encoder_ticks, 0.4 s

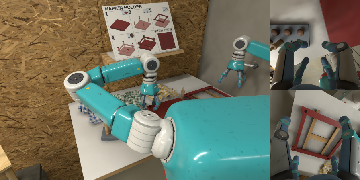R joints 85 55 -57 80 92 -105 -46, 537 -268 160, 0 1 -100, -1 100 1, 126, tips 0 -73 123, 72 0 123, 0 72 123, -72 0 123. L joints 82 69 -53 129 -74 99 33, 343 230 153, 0 0 -100, 69 -73 0, 46, tips 0 29 123, 30 0 123, 0 -30 123, -29 0 123. Torso joints 374. Base. Camera -308 307 603, 87 -2 -49, -4 -100 -4
3018,2670,1396,2961,3099,856,1522,126,0,-73,123,72,0,123,0,72,123,-72,0,123,2979,2838,1446,3520,1211,3177,2427,46,0,29,123,30,0,123,0,-30,123,-29,0,123,374,0,0,2048

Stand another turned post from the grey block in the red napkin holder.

3018,2670,1396,2962,3099,856,1522,126,0,-73,123,72,0,123,0,72,123,-72,0,123,2871,3039,1503,3554,1229,3143,2253,46,0,29,123,30,0,123,0,-30,123,-30,0,123,374,0,0,2048
